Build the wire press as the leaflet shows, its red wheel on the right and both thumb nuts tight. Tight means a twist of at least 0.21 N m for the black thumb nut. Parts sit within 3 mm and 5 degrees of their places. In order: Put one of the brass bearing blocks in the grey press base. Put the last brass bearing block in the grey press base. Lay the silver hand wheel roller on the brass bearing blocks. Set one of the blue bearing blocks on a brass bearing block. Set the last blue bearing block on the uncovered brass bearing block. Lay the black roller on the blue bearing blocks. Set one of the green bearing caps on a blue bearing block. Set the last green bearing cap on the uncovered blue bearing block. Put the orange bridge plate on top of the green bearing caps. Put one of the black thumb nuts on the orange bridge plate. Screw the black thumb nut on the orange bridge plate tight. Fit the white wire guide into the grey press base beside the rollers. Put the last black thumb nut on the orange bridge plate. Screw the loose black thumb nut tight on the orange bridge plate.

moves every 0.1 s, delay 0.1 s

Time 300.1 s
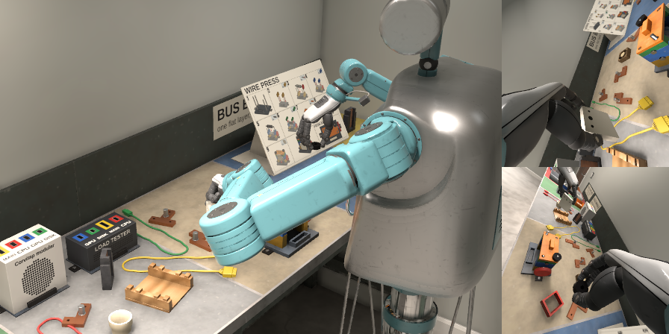C526 R545695684500600500404500473022t515527624i524563626m506564625e634676693 L477701598458590513527526407037t515489625i515418625m506455563e492653503

B475551540
B477546537
B480541533
B483535528
B486529523
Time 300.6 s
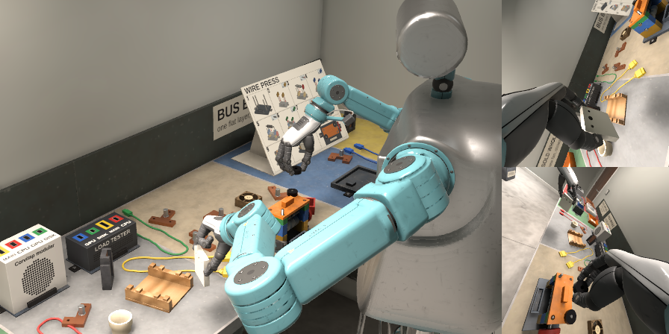C526 R530695647500600500409500459022t515527624i524563626m506564625e616676667 L475701552456590507539526412037t515489625i515418625m506455563e504653458

B489522518
B492516513
B496509508
hold
hold
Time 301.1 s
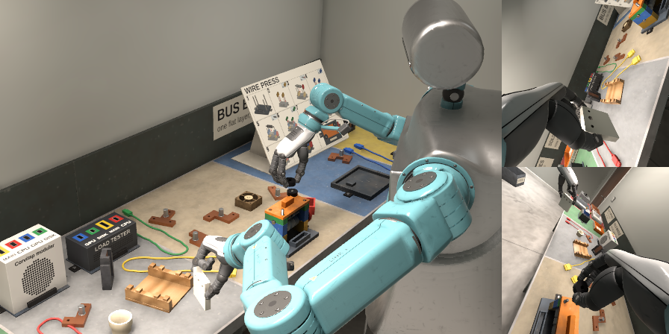C526 R526695633500600500411500455022t515527624i524563626m506564625e610676656 L476701535456590505544526414037t515489625i515418625m506455563e511653440

hold
hold
hold
hold
hold
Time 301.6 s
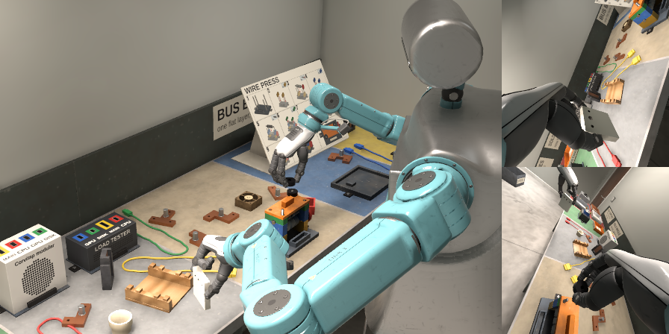C526 R525695634500600500411500455022t515527624i524563626m506564625e610676656 L476701536456590505544526414037t515489625i515418625m506455563e511653440

R499503499
R498507496
R496515492
R494522489
R493526488
